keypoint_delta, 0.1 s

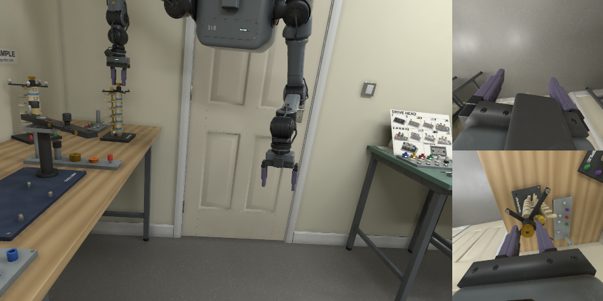R -509 115 1321, 0 100 0, -100 0 -7, 35. L 230 372 875, 10 99 -3, -93 11 34, 94. Base. Camera 1213, 3 29 96, 99 -11 0

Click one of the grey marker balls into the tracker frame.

R500500501463500504537500492 L500500500 B500500500
